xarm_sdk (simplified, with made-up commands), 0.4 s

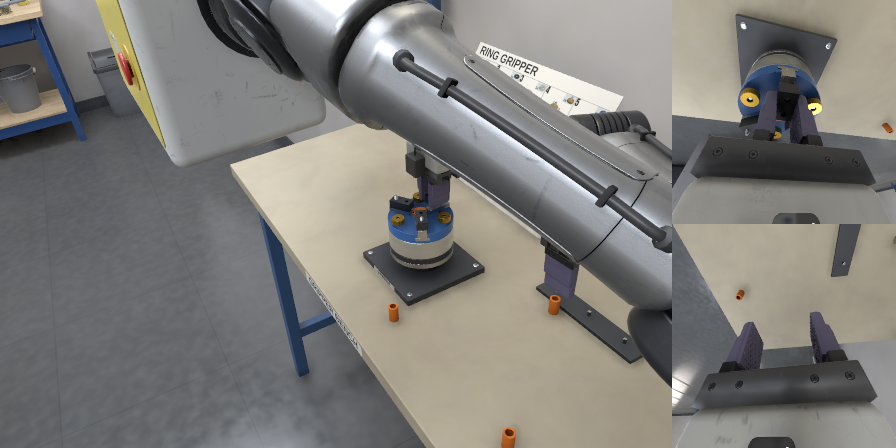R 321 -321 228, 1 0 -100, 100 5 1, 60. L 350 26 152, -1 -1 -100, -1 -100 1, 20. Base. Camera -140 -662 698, 32 75 -58, 88 -46 -11
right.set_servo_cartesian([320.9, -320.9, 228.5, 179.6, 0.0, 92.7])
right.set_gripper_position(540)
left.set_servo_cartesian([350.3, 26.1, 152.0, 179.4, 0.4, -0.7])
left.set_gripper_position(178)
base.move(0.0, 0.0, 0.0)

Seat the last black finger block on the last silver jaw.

left.set_servo_cartesian([350.7, 26.3, 142.0, 179.4, 0.4, -0.8])
left.set_gripper_position(4)
base.move(0.0, -0.1, 0.0)
